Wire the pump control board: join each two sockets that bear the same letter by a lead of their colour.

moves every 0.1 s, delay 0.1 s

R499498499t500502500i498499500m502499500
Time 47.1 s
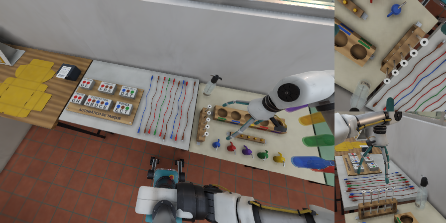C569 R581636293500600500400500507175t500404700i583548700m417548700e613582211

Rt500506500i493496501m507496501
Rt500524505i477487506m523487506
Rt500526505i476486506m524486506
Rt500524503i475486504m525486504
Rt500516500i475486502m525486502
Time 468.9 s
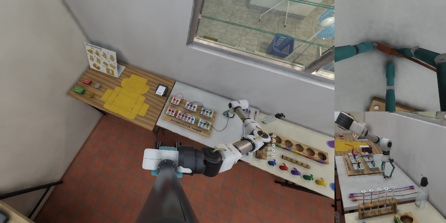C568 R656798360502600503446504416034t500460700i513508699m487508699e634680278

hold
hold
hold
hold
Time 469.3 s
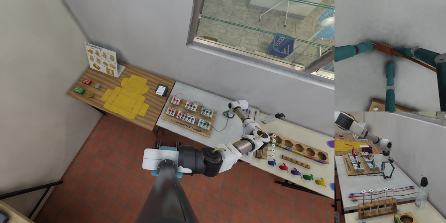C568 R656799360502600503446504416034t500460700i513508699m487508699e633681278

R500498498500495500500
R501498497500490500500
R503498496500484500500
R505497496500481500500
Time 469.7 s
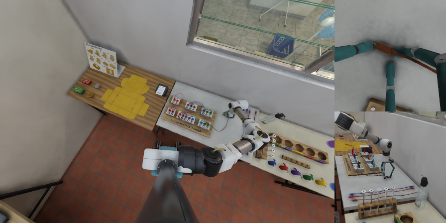C568 R657799359502600503452504412034t500460700i513508699m487508699e633681278

R505497497500481500500
R504497497500483500500
R503498498500485500500
R502498498500488500500
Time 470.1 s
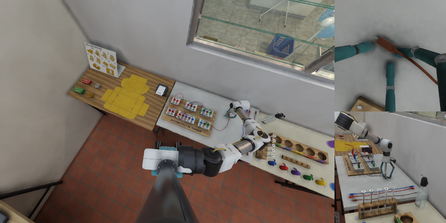C568 R658799359501600504471504404034t500460700i513508699m487508699e633681278

R501498498
hold
hold
hold
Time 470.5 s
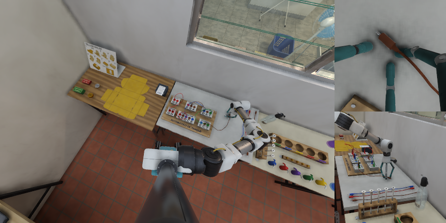C568 R659799358500600503479503402034t500460700i513508699m487508699e633681278

hold
hold
R499496499500499500500
R499494499500498500500
R499492499
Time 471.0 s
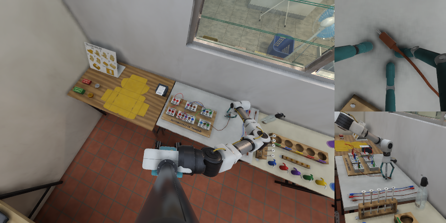C568 R659799358500600503480503402034t500460700i513508699m487508699e633681278

R499491499
hold
hold
hold
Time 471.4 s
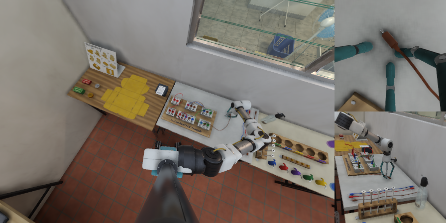C568 R659797359500600503481503402034t500460700i513508699m487508699e634680277

hold
R498487498
R498475498
R499460499
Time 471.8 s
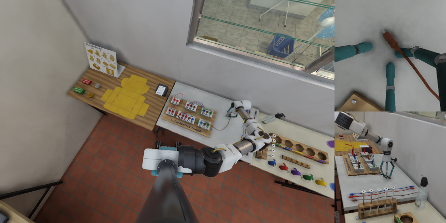C568 R659796358500600503481503402034t500460700i513508699m487508699e634680277

R499450498
R498442499e509475488
R498436499
R498434499
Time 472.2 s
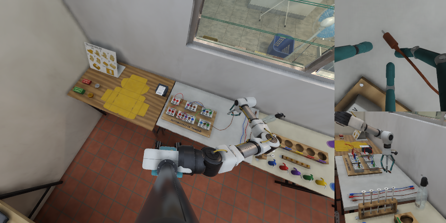C568 R659780358500600504481504402034t500460700i513508699m487508699e637673272

R498433499500500500500
R498433499
R498433499
R498433498
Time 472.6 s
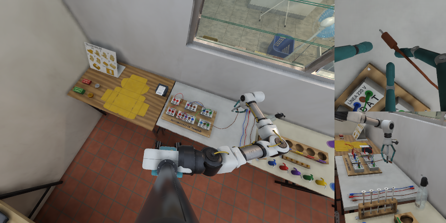C568 R659759359501600504481504402034t500460700i513508699m487508699e640665267

R499434498
R498437499
R498444499
R498461499
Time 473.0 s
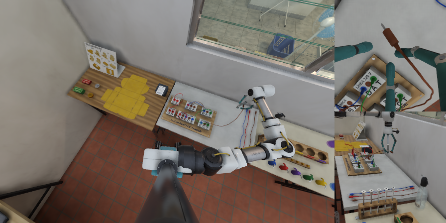C568 R659738359501600504481504402034t500460700i513508699m487508699e641660264

R499478498
hold
R499496499
hold
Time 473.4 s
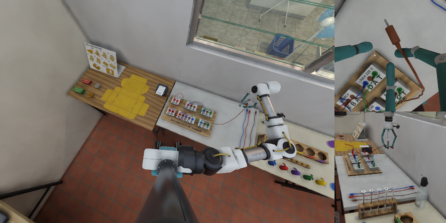C568 R659731358500600504481504402034t500460700i513508699m487508699e641658264

hold
hold
hold
R499499499
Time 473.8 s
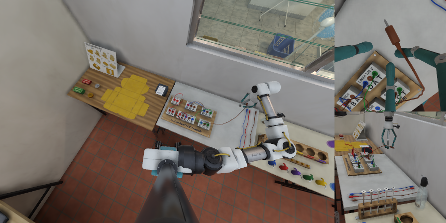C568 R659731358500600504481504402034t500460700i513508699m487508699e641658264

R498504499e499510503
R498513499e499523503
R498522499e499536503
R499527499e498543503
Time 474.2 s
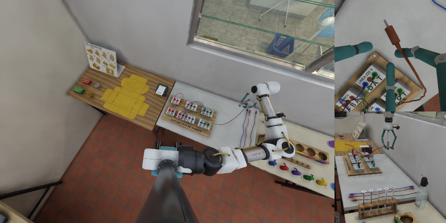C568 R659732359500600504481504402034t500460700i513508699m487508699e641658264

R499526499e498544503
R499520499e498540503
R498511498e498530503
hold
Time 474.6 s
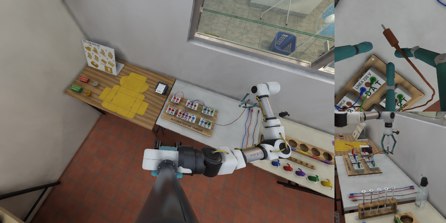C568 R659731358500600504481504402034t500460700i513508699m487508699e641663264

hold
hold
hold
hold
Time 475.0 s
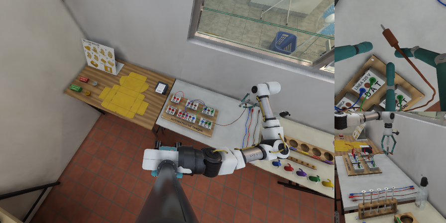C568 R659731358500600504481504402034t500460700i513508699m487508699e640665264

hold
hold
hold
hold
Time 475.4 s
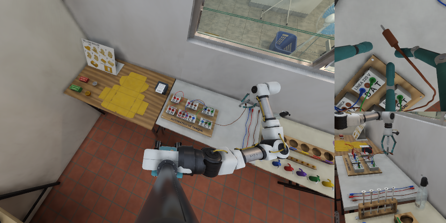C568 R659731358500600504481504402034t500460700i513508699m487508699e640666264

R500508499
R501519499500502500500
R502534498500505500500
R503543498500509500500
